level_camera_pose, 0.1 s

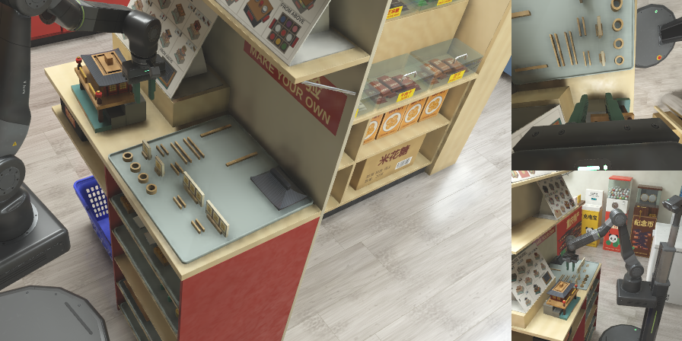R -200 1002 1299, 0 100 1, -84 0 -54, 32. Base. Camera 1179, 9 69 72, 99 -12 0
R450750575500600501416500446032 B500500500

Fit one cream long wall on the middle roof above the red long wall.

R458754565500600500416500446032
